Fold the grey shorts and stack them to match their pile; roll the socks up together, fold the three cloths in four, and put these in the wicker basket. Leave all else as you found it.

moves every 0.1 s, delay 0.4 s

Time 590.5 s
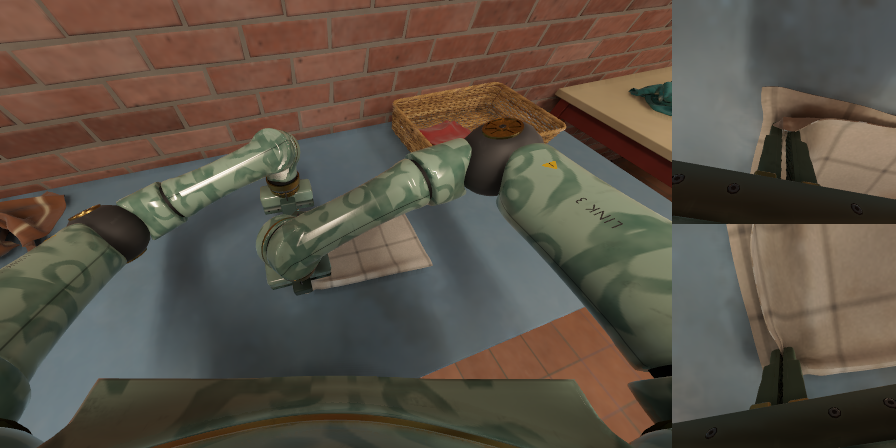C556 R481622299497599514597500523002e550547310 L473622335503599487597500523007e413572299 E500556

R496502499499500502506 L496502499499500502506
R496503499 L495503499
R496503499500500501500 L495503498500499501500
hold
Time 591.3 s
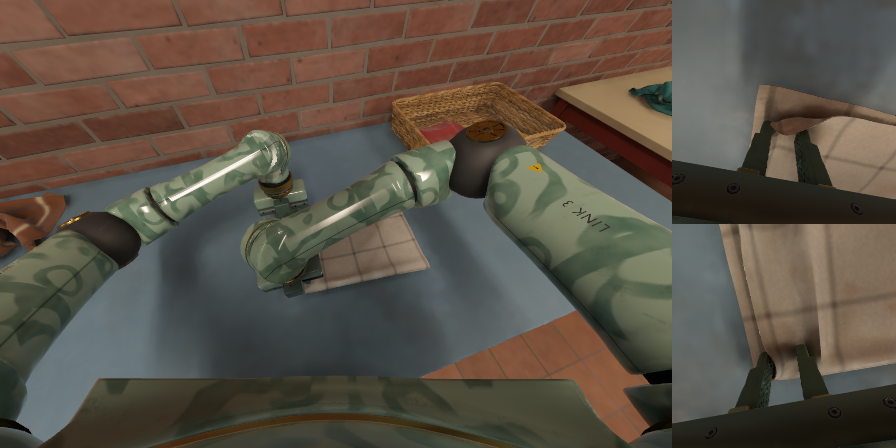C556 R478622299500599515597497523027e545547309 L471622334507599488597496524026e410574297 E500556

R501504500500500499495 L500504500500500500494
R502504501500500499490 L501504500500500499490
R503504501
R504504502500500498496 L502504500500500499496
R504504502 L503504501500500499500
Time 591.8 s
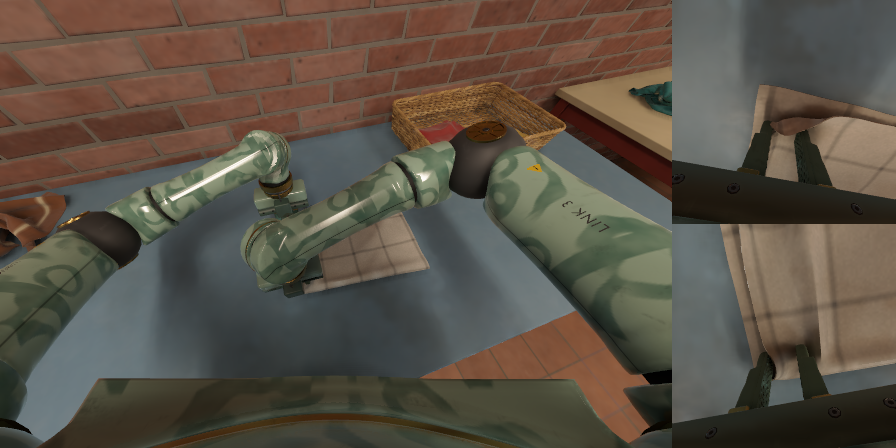C556 R478622298500599515597497523027e545547309 L471622334507599488597496524026e409574297 E500556

R504504502501500498495 L504504501500500498496
R505504502501500497500
R505504501501500497496 L503504500500500498497
R505504501501500497500 L504504500500500497500
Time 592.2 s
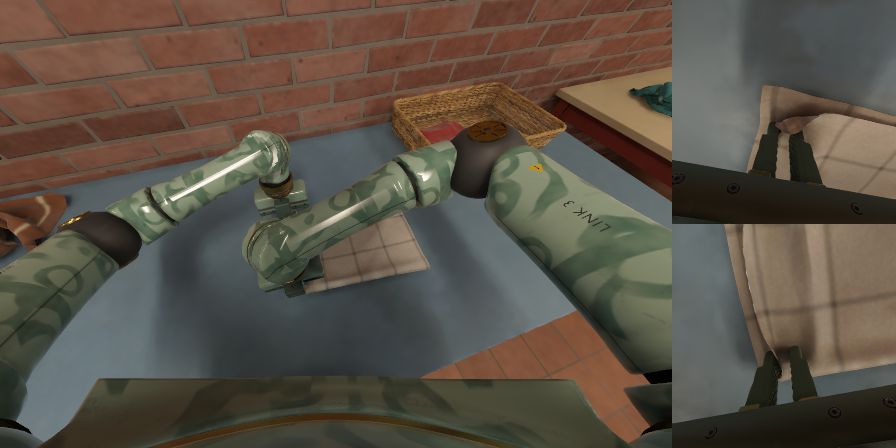C556 R479622299500599514597497523014e545547309 L471622334507599488597496524013e410574297 E500556

R505504501501500496500 L503504500500500496500
L502504500
hold
hold
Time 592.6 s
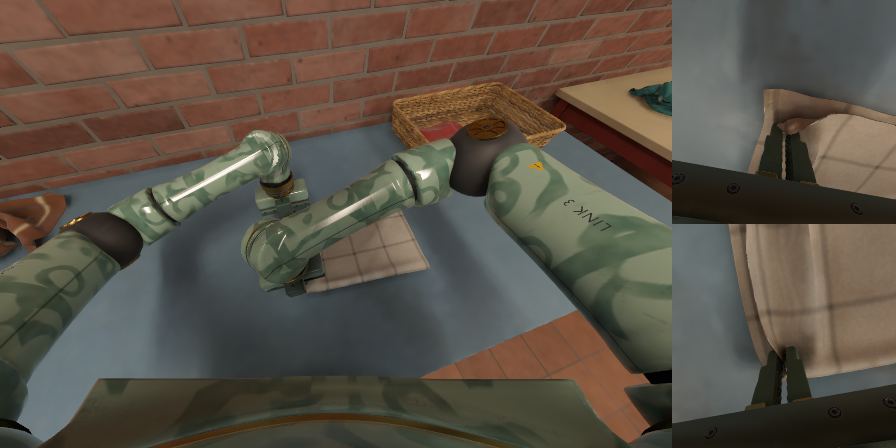C556 R480622299502599516597494523005e545546309 L472622335509599488597494524006e410574297 E500556

hold
hold
hold
hold
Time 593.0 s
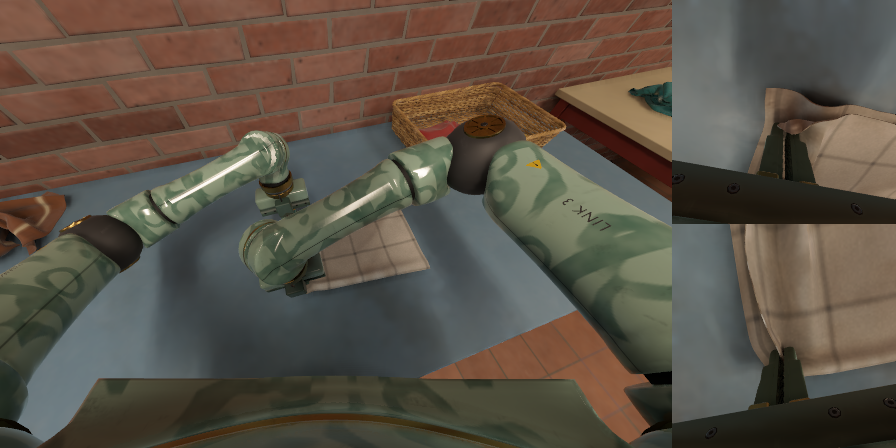C556 R480622299505599516597491523003e543545309 L473622335512599489597491523005e410575296 E500556

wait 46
R503499501499500500500 L502499500500500500500
R504494501 L502494501500500501500e503499502
R503490501500500501495 L503489501500500501495
R502487500500500501500 L502487500500500501500
R502487499500500501500 L502487500499500501500
R502488500500500502500 L502487500499501502500
R502488500 L502488500
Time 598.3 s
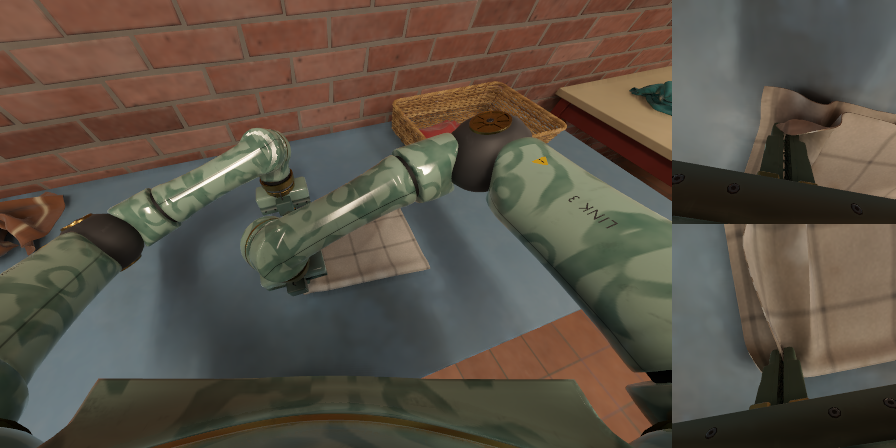C556 R481620299505599516597492523002e544544309 L474620335511599488597492524003e410574296 E500556

R502489500499500501500 L502489500500500502500
R501493500 L501493500
hold
hold
